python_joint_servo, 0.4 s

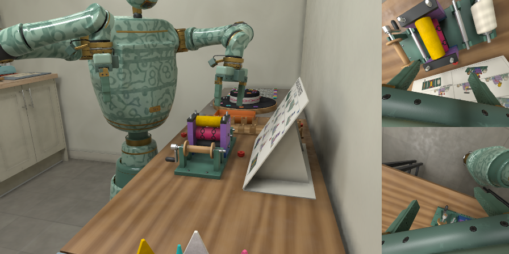R joints 99 76 -76 128 -125 126 -56, 363 -330 260, 0 0 -100, -90 43 0, 110. L joints 104 17 -98 79 128 -92 82, 539 35 196, 0 -15 -99, 11 98 -15, 97. Torso joints 320. Base. Camera 1169 -742 424, -69 65 -30, 69 72 -3
right.servo_j([1.725, 1.331, -1.334, 2.242, -2.190, 2.206, -0.975])
right.gripper.move(0.110)
left.servo_j([1.809, 0.293, -1.718, 1.378, 2.236, -1.598, 1.429])
left.gripper.move(0.097)
torso.move(0.320)
base.move(0.000, 0.000, 0.000)

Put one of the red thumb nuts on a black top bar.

left.servo_j([1.819, 0.299, -1.803, 1.206, 2.383, -1.531, 1.923])
